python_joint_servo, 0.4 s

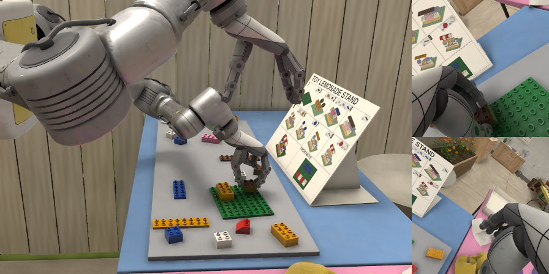R joints 68 68 -34 106 -111 93 -134, 611 -251 350, 0 0 -100, 100 0 0, 104, tips 9 -10 133, 25 112 135, 7 113 135, -11 113 131. L joints 51 22 -63 99 19 -93 81, 655 2 51, 0 0 -100, -99 -12 0, 26, tips 15 -30 133, 25 -72 135, 6 -72 135, -11 -47 60. Torso joints 696. Base. Camera 447 -998 538, 9 94 -34, 100 -8 2
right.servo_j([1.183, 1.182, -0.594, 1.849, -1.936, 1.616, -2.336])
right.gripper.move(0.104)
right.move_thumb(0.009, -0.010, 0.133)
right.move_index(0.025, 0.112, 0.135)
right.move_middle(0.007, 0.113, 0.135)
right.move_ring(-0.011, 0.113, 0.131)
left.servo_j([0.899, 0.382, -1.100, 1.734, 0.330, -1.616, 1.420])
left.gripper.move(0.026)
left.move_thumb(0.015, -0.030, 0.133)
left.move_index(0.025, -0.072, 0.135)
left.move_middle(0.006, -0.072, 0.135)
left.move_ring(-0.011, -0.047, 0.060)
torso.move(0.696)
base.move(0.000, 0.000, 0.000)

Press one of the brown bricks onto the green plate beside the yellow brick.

left.servo_j([0.880, 0.392, -1.104, 1.740, 0.315, -1.577, 1.413])
left.gripper.move(0.011)
left.move_thumb(0.015, -0.061, 0.121)
left.move_index(0.023, -0.056, 0.130)
left.move_middle(0.006, -0.055, 0.128)
